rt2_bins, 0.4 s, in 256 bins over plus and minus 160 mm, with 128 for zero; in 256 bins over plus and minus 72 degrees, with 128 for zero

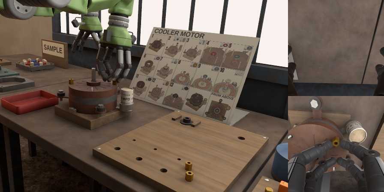R 409 3 110, -16 -7 -99, 40 -92 0, 13, tips 18 -14 147, 18 14 147, -18 8 146, -18 -7 146. L 482 328 126, 0 0 -100, -31 95 0, 126, tips 19 86 139, 18 -86 139, -18 -86 139, -18 87 139. Base. Camera 40 -710 307, 54 78 -30, 83 -55 6

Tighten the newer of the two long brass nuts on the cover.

0 135 121 130 128 128 203 211 128 125 128 128 131 127 128 135 128 128 120 128 128 128 128 128 128 128 0 128 128 128 128 128 128 128 128 128 128 128 128 128 128 128
